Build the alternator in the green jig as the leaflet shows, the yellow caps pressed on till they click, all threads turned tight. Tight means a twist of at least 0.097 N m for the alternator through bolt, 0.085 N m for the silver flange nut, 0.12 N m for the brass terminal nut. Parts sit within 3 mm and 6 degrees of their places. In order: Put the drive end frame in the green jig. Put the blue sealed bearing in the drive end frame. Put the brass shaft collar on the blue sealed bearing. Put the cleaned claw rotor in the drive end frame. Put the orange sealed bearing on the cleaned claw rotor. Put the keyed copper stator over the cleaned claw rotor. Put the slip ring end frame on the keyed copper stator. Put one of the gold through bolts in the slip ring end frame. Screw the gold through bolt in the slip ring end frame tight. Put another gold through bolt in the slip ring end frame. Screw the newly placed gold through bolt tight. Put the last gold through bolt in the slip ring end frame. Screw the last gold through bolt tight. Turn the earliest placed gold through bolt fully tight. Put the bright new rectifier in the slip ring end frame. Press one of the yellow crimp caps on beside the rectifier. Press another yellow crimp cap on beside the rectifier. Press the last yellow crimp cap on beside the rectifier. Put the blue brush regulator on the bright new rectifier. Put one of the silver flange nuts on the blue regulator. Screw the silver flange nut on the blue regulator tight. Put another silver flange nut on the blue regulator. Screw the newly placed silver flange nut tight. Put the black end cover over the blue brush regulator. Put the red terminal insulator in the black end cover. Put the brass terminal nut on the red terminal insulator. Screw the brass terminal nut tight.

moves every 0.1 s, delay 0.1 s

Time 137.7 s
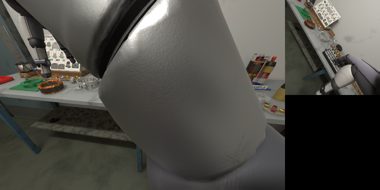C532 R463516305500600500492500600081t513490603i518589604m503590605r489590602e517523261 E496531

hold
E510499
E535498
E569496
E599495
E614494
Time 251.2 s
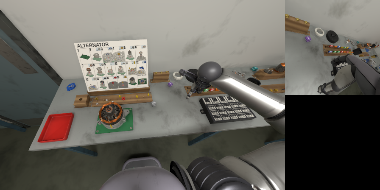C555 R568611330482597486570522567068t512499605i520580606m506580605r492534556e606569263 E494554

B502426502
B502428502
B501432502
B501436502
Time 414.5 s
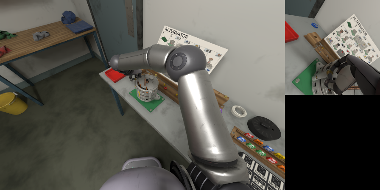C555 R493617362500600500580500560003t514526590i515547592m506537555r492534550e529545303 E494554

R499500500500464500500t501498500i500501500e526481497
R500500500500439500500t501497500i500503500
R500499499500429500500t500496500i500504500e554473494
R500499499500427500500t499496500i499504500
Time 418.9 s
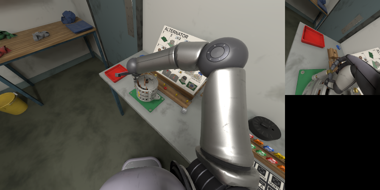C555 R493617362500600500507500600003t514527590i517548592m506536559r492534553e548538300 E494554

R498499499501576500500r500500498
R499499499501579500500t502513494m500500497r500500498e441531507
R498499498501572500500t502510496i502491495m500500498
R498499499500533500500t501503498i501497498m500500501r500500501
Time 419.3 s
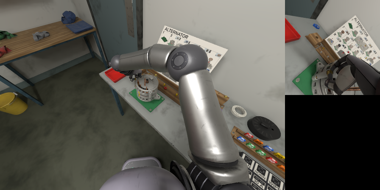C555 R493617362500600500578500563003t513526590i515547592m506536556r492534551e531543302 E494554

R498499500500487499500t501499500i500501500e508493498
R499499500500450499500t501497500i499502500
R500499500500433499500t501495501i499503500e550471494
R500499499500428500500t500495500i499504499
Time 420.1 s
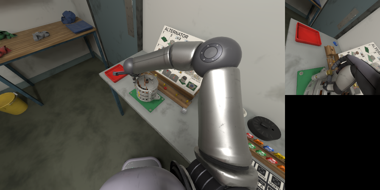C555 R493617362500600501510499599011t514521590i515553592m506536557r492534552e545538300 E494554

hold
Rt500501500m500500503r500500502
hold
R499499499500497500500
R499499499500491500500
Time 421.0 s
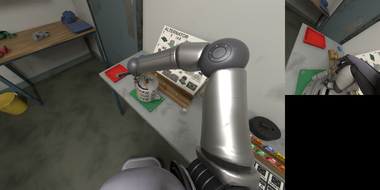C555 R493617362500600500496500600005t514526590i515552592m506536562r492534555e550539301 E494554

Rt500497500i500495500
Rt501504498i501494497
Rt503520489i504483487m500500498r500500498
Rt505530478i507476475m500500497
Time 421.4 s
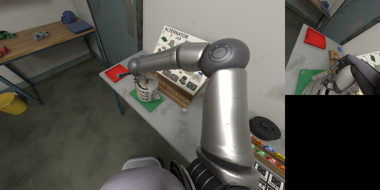C555 R493617362500600500495500600004t514525590i515548592m506536562r492534555e550539300 E494554

R499499498500503500500t506531475i508474472r500500497
R499499498500510500500t506532473i508472470m500500497
R499499499500517500500m500500497r500500498
R499499500500522500500i508471469r500500498
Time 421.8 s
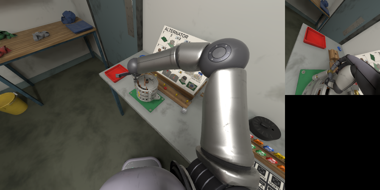C555 R492617362500600500498500600002t515528590i515549592m506536559r492534552e549539301 E494554

R499499500500524500500m500500497r500500498
R499499500500524500500
R499499500500524500500m500500497r500500498e482504502
R499499501500524500500
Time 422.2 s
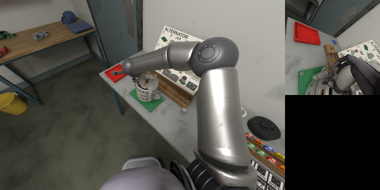C555 R493617362500600500523500597001t515529590i515550592m506536556r492534550e543538301 E494554

R499499501500524500500
R499499501500524500500i509470468m500501499r500501498
R499499501501524500500
R499499501501524500500
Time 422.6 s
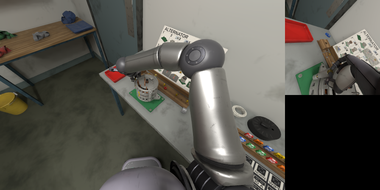C555 R492617362500600500547500588001t514529590i515550592m506537554r492534549e537540301 E494554

R500499501500524500500
R500499501500524500500m500501499r500501499
R500499501500524500500e484514504
R500499501500524500500
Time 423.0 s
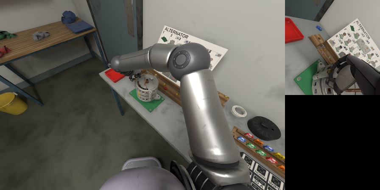C555 R493617362500600500568500573002t514530590i515550592m506538553r492535547e531542302 E494554

R500499501500524500500
R500499501500525500500
R500499500500525500500
R500499500500525500500
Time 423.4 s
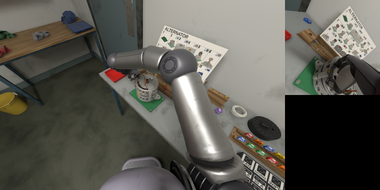C555 R492617362500600500585500553002t514530590i515550592m506538552r492536546e526546302 E494554

R500499500500520500500
R500499500500513500500
hold
hold
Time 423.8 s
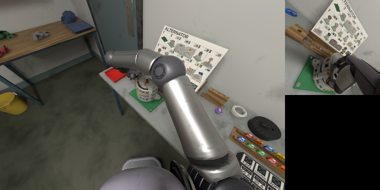C555 R492617362500600500595500532002t513530590i515551592m506538552r492536546e521551303 E494554

hold
hold
Rt504518488i505480486
Rt499500500i500499500
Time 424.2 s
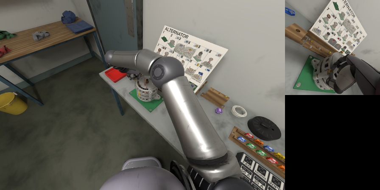C555 R492617362500600500595500531002t513530590i515551592m506538552r492536546e521551303 E494554

Rt500499500i500502500
R500499500t500497500i500503500
Rt501496500i500505500
Rt501494500i499505500m500499502r500499502
Rt502495500i500502500m500499506r500499504
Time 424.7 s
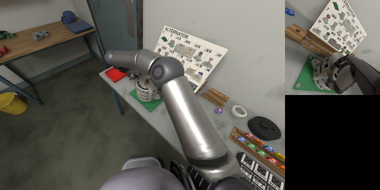C555 R492617362500600500595500530006t513527591i515553592m506538552r492536546e521551303 E494554

Rt501498500m500499507r500499504
Ri500499499m500499506r500499505
Rt501501500m499500504r500499505
R500490499m499500503
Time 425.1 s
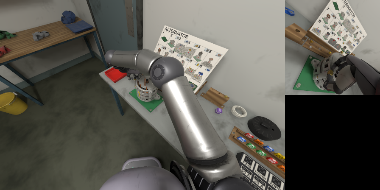C555 R492617362500600500595500530011t514523591i515555592m506537559r492534551e521551303 E494554

R500474499t500501500r500500503
R507459498501498500500t500499500i500502500e512477495
R520452495501494500500e527465493
R538458493500489500500e545458490
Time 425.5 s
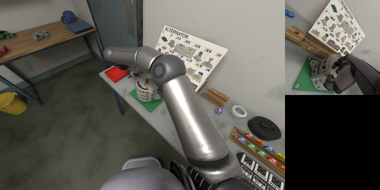C555 R493611362500600500595500531010t514523591i515555591m505537562r492534555e522548302 E494554

R555473491500484500500e561457487
R566487489500481500500e570463484
R571496488500479500500e575470480
R572499487500478500500e576478476
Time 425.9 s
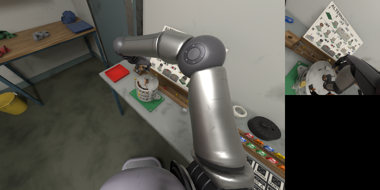C555 R508601360500600501590500544012t514522591i515557592m505537562r492534555e539535298 E494554

R572500486499478499500e575485472
R572501486499478499500e575493469
R571502486499478500500e574501465
R571504487500478500500e573509462
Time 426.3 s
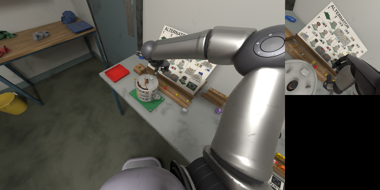C555 R531601357500600500576500565012t514522591i515557592m505537562r492534556e563529290 E494554

R571508487500478500500e571517459
R570511488500478500500e567526457
R569515488500478499500e563534455
R569518488500479499500e559543454
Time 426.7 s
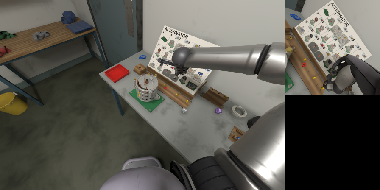C555 R555603353500600500558500582012t514522591i515557592m505537562r492534556e586533278 E494554

R569519488500479499500e557559452
R566519489500480500500e553581453
R561518490500480500500e542602458
R557518491500481499500e526614468
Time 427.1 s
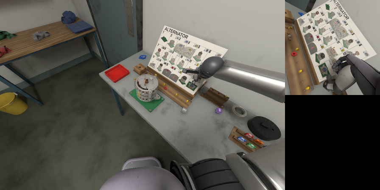C555 R578608350500600501537500593012t514522591i515557592m505537562r492534556e606550262 E494554

R558519491499481499500e511602472
R562521489499480499500e501576475
R568522487499480499500e499542477
R571521487500479499500e500516481
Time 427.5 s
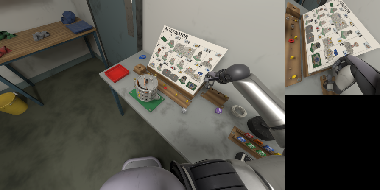C555 R596614347499600500516500599012t514522591i515557592m505537562r492534556e612583252 E494554

R571520487500479499500e502497490
R569519489500479499500
R560520491500481499500
R549520493501484499500
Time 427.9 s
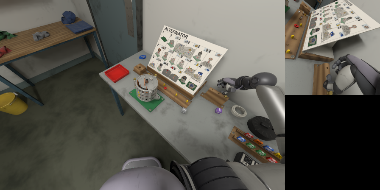C555 R619621344499600499493500600012t514522591i515557592m505537562r492534556e612586248 E494554

R532514495
R517507497
hold
hold
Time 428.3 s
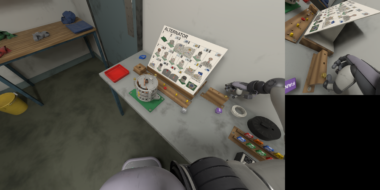C555 R633626342499600500479500598012t514522591i515557592m505537562r492534556e612582251 E494554

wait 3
R498499500
hold
R497499500
R498499500
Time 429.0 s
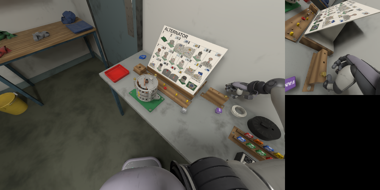C555 R633627342500600500479500598012t514522591i515557592m505537562r492534556e612582251 E494554

hold
hold
R499509500500497500500
R499517500500495500500
R499521499
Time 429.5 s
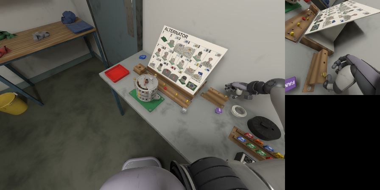C555 R633628342500600500478500597012t514522591i515557592m505537562r492534556e612582251 E494554

R500519499
R499512499
hold
hold
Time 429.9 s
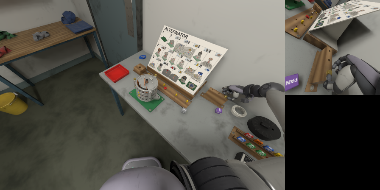C555 R633634342500600500475500597012t514522591i515557592m505537562r492534556e612580252 E494554

Rt500504500i500496500
Rt500505500i500495500
hold
Ri501495500
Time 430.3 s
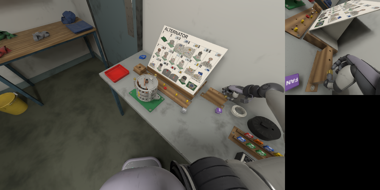C555 R633634342500600500475500597007t514526591i515554592m505537562r492534556e612580252 E494554

Ri501495500
Rt500501500i501495500
Rt500498500i500499500
Rt500501498i500498498r500500499
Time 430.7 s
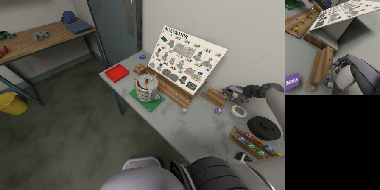C555 R633634342500600500475500597004t514527591i516550592m505537562r492534556e612580252 E494554

Rt501504497i501496497m500500497r500500497
Rt501507496i501494496
hold
Rt501507498i501493498m500500497r500500498
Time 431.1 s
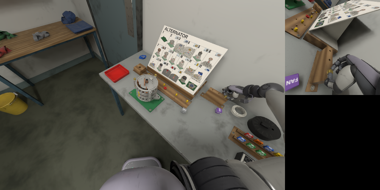C555 R633634342500600500475500597003t515527589i516549591m505537559r492534553e612580252 E494554

Rr500500498
Ri501493497m501500497r500500498
Rm501500497r500500498
hold
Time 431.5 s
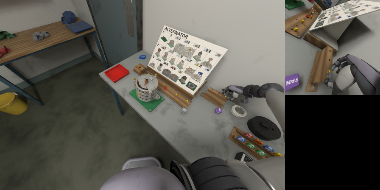C555 R633634342500600500475500597003t515527590i516549592m505537556r492534551e612580252 E494554

Rm500500498r500500498
R499493499
R498483499
R499467499m500501499r500501499
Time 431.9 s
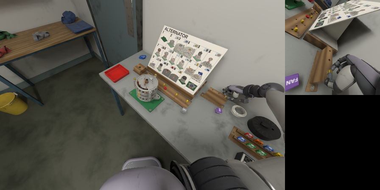C555 R633633342500600500475500597003t515527590i515549592m506537554r492534549e612580252 E494554

R498451500
R499438500
R498430499499500499500
R495428499r499501499
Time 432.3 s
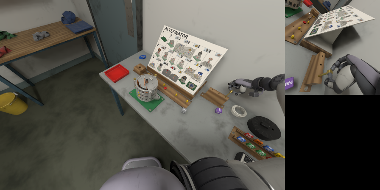C555 R633618342500600501475499597003t515527590i515548592m506538553r492535548e612580252 E494554

R488429499
R474441499500501500500
R454460498500502500500
R438480498500503500500
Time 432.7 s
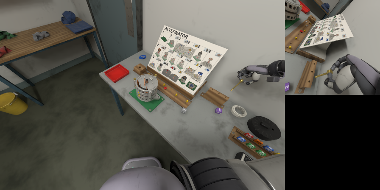C555 R628597342500600500475500597003t515527590i515548592m506538553r491536547e612575254 E494554

R429492497500504500500
R425497498500504500500
R424499497500504500500
R424500497500503501500
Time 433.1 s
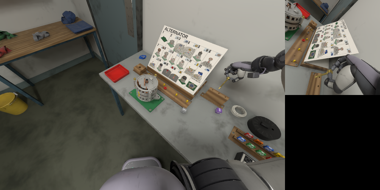C555 R606594341501600500479500598003t515527590i515548592m506538553r491536547e612579251 E494554

R424500497500503501500
R424500498500503501500
R424500498500503501500
R424499498500503501500
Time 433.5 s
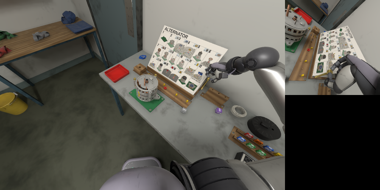C555 R582594340501600500483501599003t515527590i515548592m506538553r491536547e612577252 E494554

R425499497500503501500
R425500497500504500500e489459527
R425500497
R424500498500504501500
